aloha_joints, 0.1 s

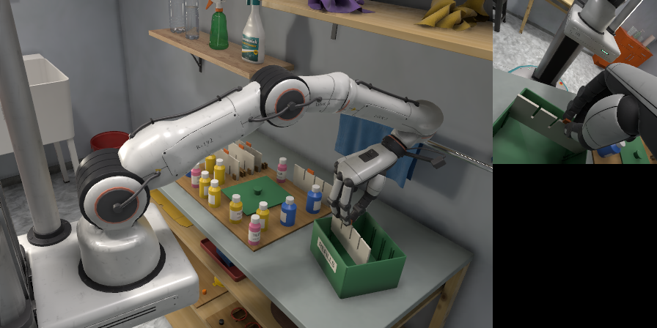R joints 6 60 50 -56 149 127, 618 -60 165, -12 0 -99, -97 22 12, 0, tips 21 57 176, 33 77 178, 9 77 177, -15 61 79, -31 59 72. Torso joints 565. Base. Camera -40 -658 787, 44 75 -50, 88 -48 4
[0.096, 1.053, 0.879, -0.986, 2.594, 2.216, 0.00, 0.021, 0.057, 0.176, 0.033, 0.077, 0.178, 0.009, 0.077, 0.177, -0.015, 0.061, 0.079, -0.031, 0.059, 0.072, 0.565, 0.000, 0.000, 0.000]

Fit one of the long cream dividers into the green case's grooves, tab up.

[0.097, 1.085, 0.891, -0.904, 2.489, 2.293, 0.00, 0.022, 0.073, 0.170, 0.032, 0.070, 0.175, 0.008, 0.070, 0.174, -0.014, 0.060, 0.079, -0.031, 0.059, 0.072, 0.565, 0.000, 0.000, 0.000]
